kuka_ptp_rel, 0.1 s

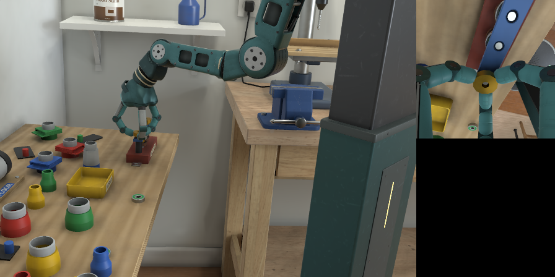R joints -14 7 85 14 -54 158, 468 116 68, 0 0 -100, -85 -52 0, 24, tips 0 -21 136, 18 10 136, -16 9 136. Torso joints 828. Base. Camera -500 880 501, 65 -69 -33, -72 -70 6

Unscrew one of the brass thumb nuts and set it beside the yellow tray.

PTP_REL {A1 0.92, A2 0.33, A3 -0.42, A4 4.12, A5 -1.62, A6 -6.93}
GRIP(7.6)
SET_index({index_x -1.3, index_y -0.7, index_z -1.4})
SET_middle({middle_x 1.4, middle_y -1.0, middle_z -1.3})
